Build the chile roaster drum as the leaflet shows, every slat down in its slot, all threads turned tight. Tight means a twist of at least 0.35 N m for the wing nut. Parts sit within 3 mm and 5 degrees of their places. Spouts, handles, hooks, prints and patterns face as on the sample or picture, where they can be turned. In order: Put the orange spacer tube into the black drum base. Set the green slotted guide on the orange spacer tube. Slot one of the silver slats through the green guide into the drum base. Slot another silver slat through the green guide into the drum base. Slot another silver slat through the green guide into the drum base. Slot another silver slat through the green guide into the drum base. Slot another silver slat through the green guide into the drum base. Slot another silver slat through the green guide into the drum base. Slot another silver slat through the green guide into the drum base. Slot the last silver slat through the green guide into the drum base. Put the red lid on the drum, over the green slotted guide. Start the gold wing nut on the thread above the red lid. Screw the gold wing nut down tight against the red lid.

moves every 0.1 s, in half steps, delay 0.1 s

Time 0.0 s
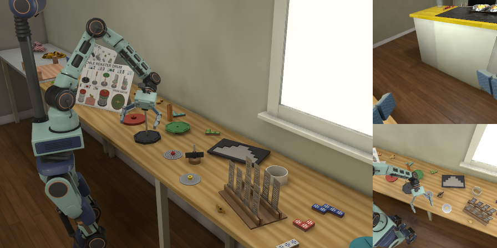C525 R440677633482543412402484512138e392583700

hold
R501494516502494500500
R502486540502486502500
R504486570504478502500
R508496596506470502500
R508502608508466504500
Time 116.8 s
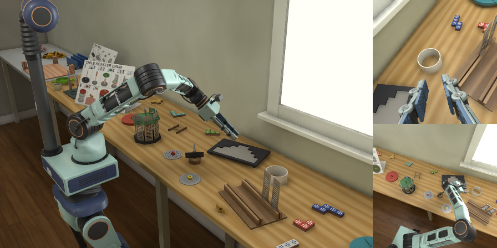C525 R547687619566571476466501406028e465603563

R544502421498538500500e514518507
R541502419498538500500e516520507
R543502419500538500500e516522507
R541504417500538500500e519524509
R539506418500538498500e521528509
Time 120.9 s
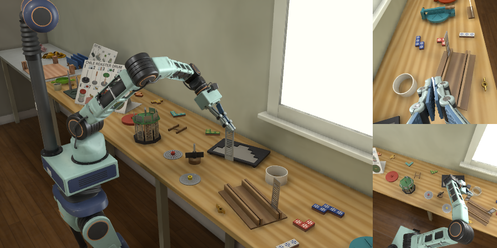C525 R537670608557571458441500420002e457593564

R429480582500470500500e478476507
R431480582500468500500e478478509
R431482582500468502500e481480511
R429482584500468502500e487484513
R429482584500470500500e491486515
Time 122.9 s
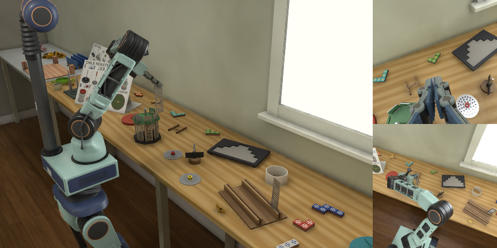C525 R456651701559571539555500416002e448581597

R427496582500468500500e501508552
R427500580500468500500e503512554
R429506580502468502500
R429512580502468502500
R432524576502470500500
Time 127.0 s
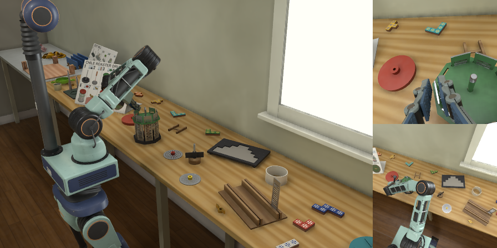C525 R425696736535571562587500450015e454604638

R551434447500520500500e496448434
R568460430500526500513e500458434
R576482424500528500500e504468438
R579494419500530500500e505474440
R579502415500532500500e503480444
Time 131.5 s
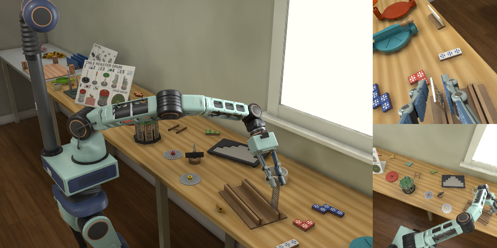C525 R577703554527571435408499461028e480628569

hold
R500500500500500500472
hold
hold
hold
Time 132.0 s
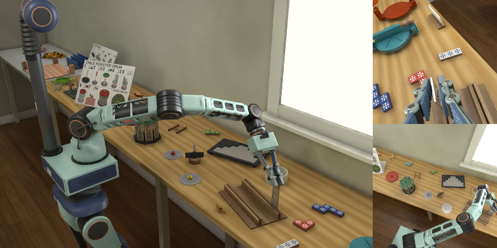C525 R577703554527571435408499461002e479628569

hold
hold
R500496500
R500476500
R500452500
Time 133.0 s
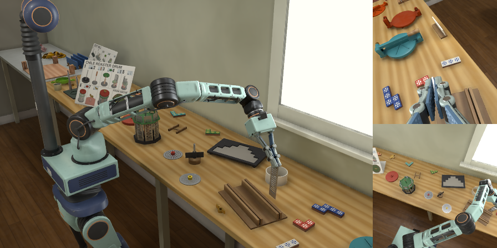C525 R573682560531571436410500457002e473614568

R438470580500484502500e463442490
R435476584500482502500e464444496
R435478586500482502500e466450504
R433478588500482502500e466454508
R433478588500482502500e469458512
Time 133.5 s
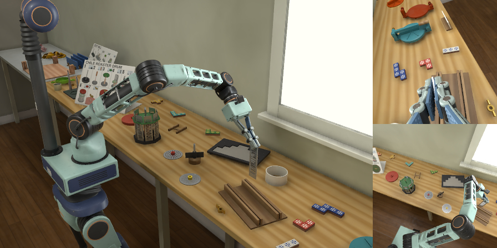C525 R555674583542570442419500441002e463599567

R435480586500482502500e471462516
R435482586502482502500e473464518
R435480588502482502500e475466519
R435480588500482500500e477472523
R435482588500482500500e477474525
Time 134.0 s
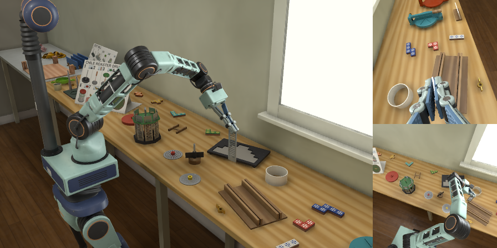C525 R538669606551571451431500428002e456589572

R433482588500482502500e480476527
R433482588500482502500e484478527
R435482588500482500500e484482529
R435482586500482502500e486484531
R435482588500480502500e486486533
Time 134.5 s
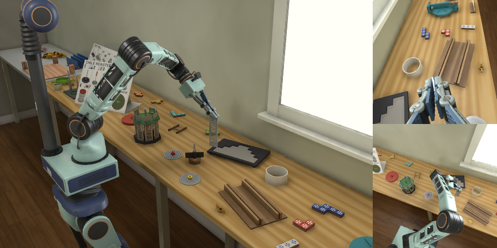C525 R519663630559570460444500417002e451583581

R435484588502480502500e490488535
R435484586502482500500e490490537
R433482586500482500500e492494541
R433482588500480500500e494496542
R435484586500482502500e497498544
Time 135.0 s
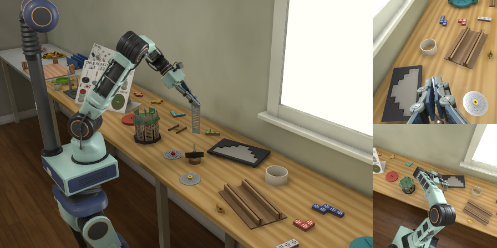C525 R501659655565571472461500408002e448580591

R435484586500482502500e495500548
R435486588500480500500e495502550
R433486588500480500500e495504552
R433486586502480500500e495506554
R435488586502480500500e493508556
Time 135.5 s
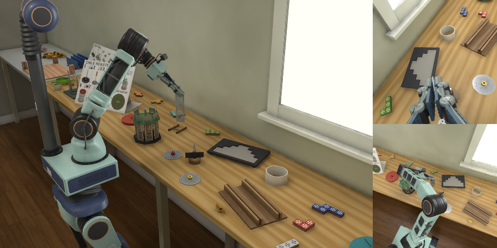C525 R485655676568571483476499403002e447581603

R433488588500480500500e491512561
R433490588500482500500e490514565
R433490588502482500500e488514565
R435492588502480500500e486516563
R433492590500478500500e482520565
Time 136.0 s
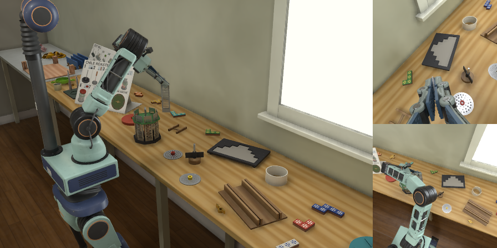C525 R467652700571571495493500400002e445584620

R433496588500480500500e480522565
R433498586502480500500e476524564
R433500586502480500500e472526562
R433506586502480500500e470530562
R433512586502480500500e468532562
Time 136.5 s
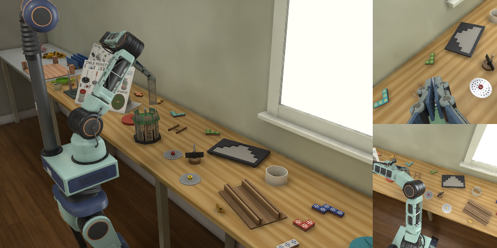C525 R448651725570571508512499401002e438591639

R437524582500480500500
R444538573500482500500
R465556550502488500500
R485566523502494500500
R496564506
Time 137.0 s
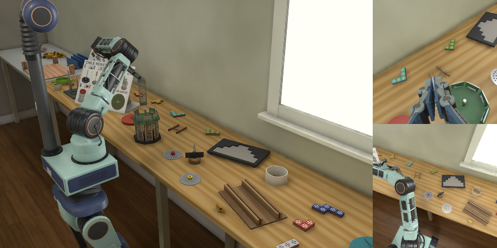C525 R434664743569571517526499403002e430602656

R500552502
R500530500
hold
hold
R500500500
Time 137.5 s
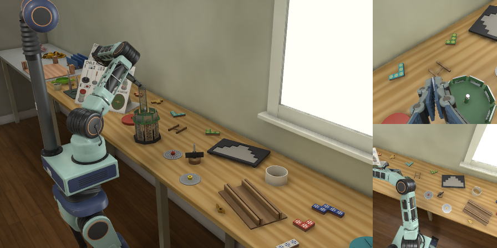C525 R434671743568571518526499403002e431604657

R500502500
R500512500
R502522500
R502534500e510518507
R500546500
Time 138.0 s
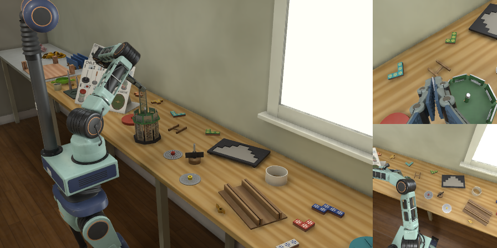C525 R434676743568571518526500403002e432607658

R500564500
R498578500
R498580500
R498572498
R500556498
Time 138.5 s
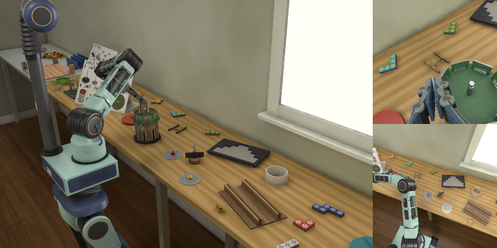C525 R434695743569571518526499403002e433615663

R500538500
R500526500e506518506
R500522500
hold
R500504500
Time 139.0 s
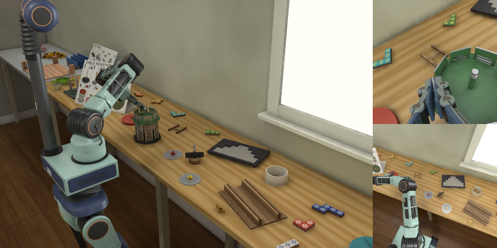C525 R434703743568571518526500403002e434619664

hold
hold
R500500500500500500510
R500500500500500500509
hold
hold
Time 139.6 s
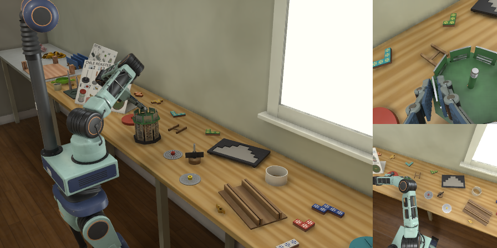C525 R434703743568571518526499403015e434619665

R500486500
R500462500
R498442502500498500500
R495434510500494500500
R485448525500486500500
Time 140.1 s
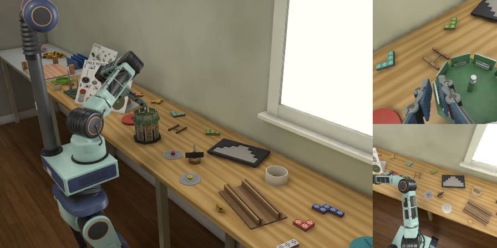C525 R434693744568571519527500404015e433613662

R474478544500476500500
R467508556500468500540
R465526560500466500540e501524512
R465536558500466500538
R463542560502464500500
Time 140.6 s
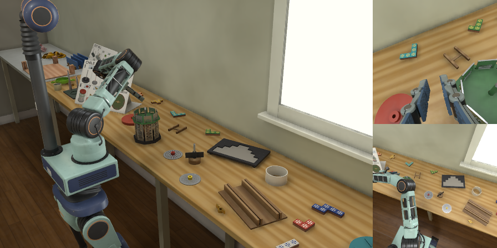C525 R426692757561571535550499414035e432617664

R461546560502464500500
R463550560500464500500
R463552560500464500500
R463554560502464502500
R463558558502464502500
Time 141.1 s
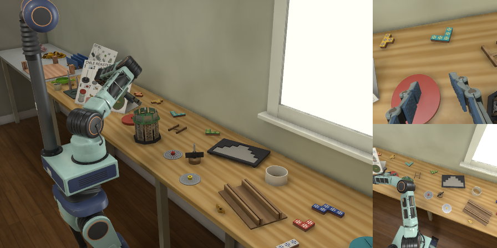C525 R416705774546571553576499435056e430626669

R465562556502466500500
R471560548502472500500
R482550531500480502500
R493534514500488502500
R496516504
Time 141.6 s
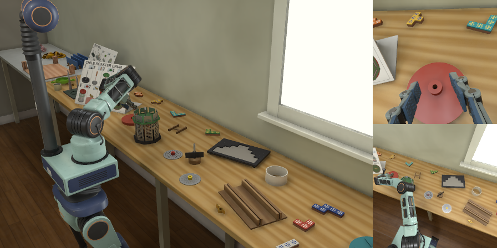C525 R409720786532572562589500455056e429636672

hold
hold
hold
R504516508
R507532516
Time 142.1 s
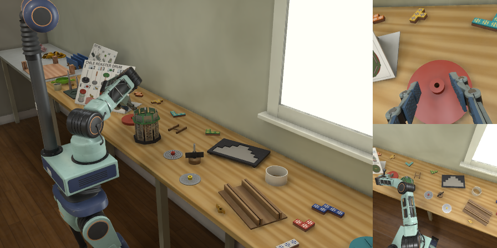C525 R409721786531571563590500456056e429637672

R507542518
R505540516e492538508
R507534512
R505526510
R502514506
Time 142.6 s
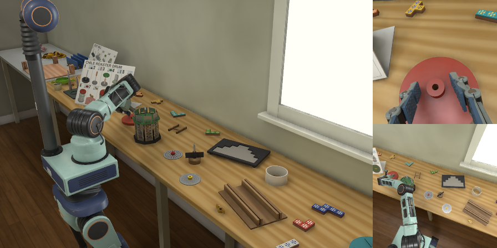C525 R411731790531571563590500456056e427645675

hold
hold
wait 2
R500500500500500500460
R500500500500500500460
R500500500500500500460
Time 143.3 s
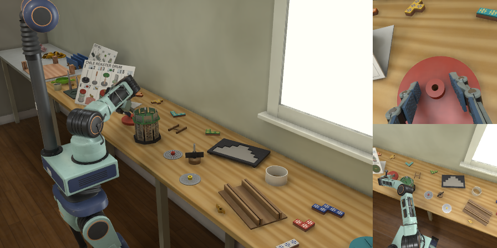C525 R411733791531571563590500456052e426647675

R500500500500500500460
R500500500500500500465
hold
R500496500
R500478500
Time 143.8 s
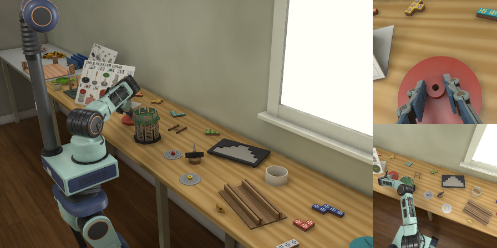C525 R411733791531571563590500456032e426647675

R500456500
R502428496500502500500
R504410492
R507400484500504500500
R510400473500508500500
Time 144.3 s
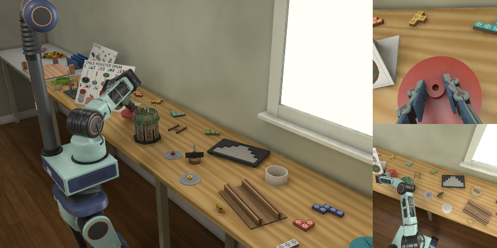C525 R411719790531571563590500455032e428638673

R516402463500510500500
R519408453500512500500e522438469
R527416442500516500500
R530426432500520500500
R534438422500522500500
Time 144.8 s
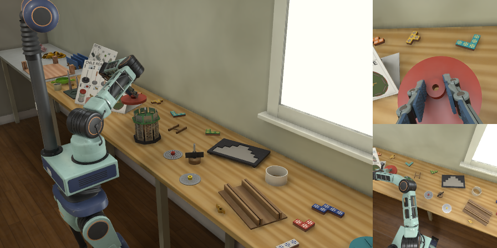C525 R417691777538571559584501445032e435616662

R535448416498524500500
R539458412498524500500
R539466408498526500500e517454453
R541474404498526500500e517458453
R541480404498526500500e513458451
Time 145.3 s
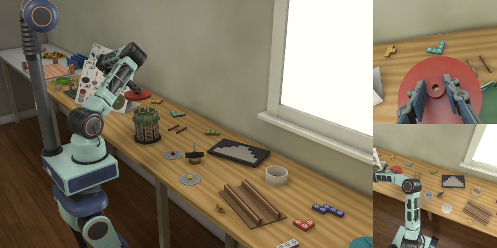C525 R427678753550571549570501428032e440601648

R543488403500528500500e511462453
R539502406500528500500e510470459
R532526426498522500500
R521546451498514500500
R511548477
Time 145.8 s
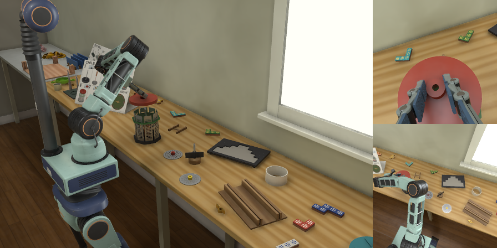C525 R436680729559571537553501415032e443595639

R504538494
R500522498
hold
hold
hold
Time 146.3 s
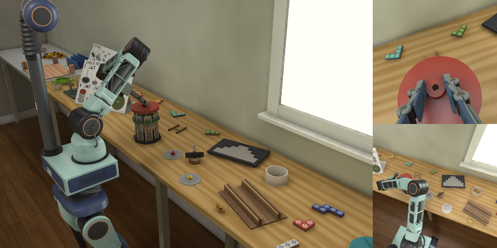C525 R437687728560571536552500414032e444597641

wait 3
R500500500
R500506500
R500510500
R500510500
R500510500
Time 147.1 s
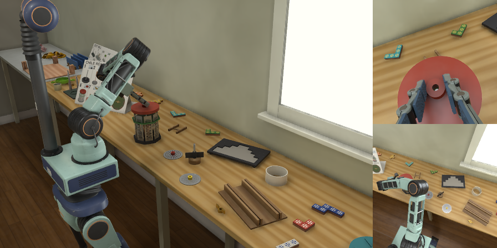C525 R437688728560571536552500414032e444597641

R500510500
R498510500
R498508500
R500508500
R500508498500502500500
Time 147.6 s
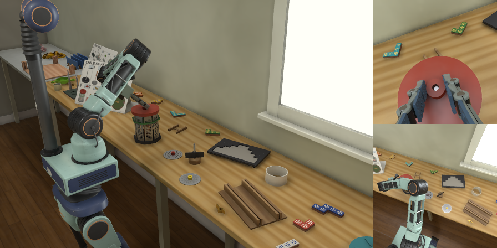C525 R437691728560571536552500414032e444599643

R500510498
R500510500
R500510500
R500508500e506510504
R500506500
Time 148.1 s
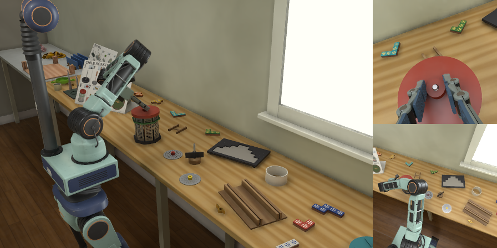C525 R437694728560571536551500414032e445601644

hold
hold
R500502500500500500516
hold
hold
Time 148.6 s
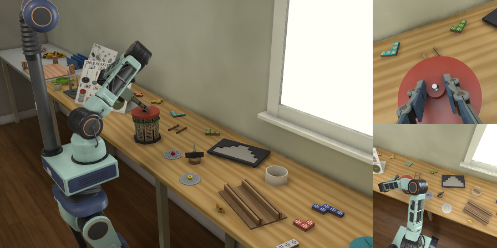C525 R437695728560571536551500414036e445602645

hold
R500496500
R500474498
R504450494500498500500
R521448475496492500500
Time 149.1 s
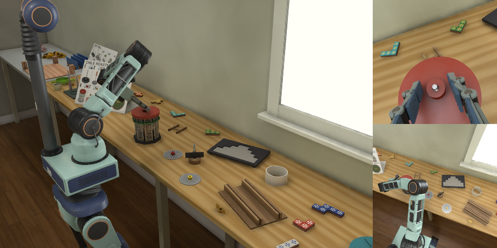C525 R437691728560571536551500414048e444598642

R541462452492486502488e527460420
R556480433488480503500e540462398
R566494420486476503500e539468386
R567504416486476503500e533474380
R567510416486476503500e527484380
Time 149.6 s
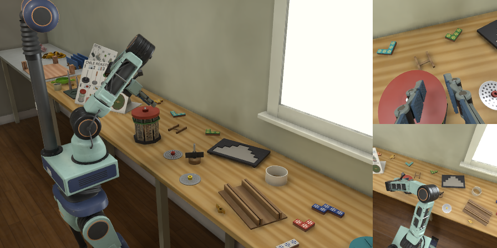C525 R448684713553575539563495423036e452590620

R567514414484476503500e525492380
R567516414484476503500e519500383
R567516414486476503500e515508385
R565518412486476503500e511514385
R563520410486476503500e506522391
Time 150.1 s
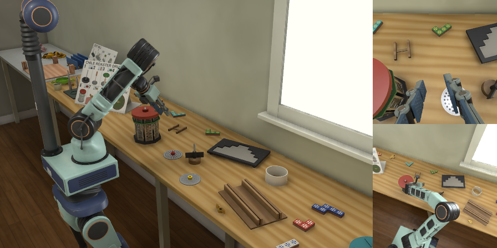C525 R466687690541582540580488441036e457588587

R563522408484476503500e502528394
R561520410484476503500e498534402
R559520410484476503500e497538408
R555522409486476503500e495542412
R553524407486476503500e493546418
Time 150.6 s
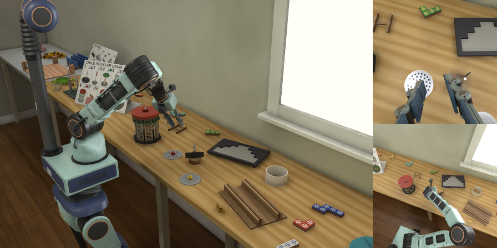C525 R483693665529588537592485463036e458597558

R553524405484476503500e492548426
R551524407484474503500e488546435
R549524405484474501500e487546443
R548524403484476501500
R547522403486476503500
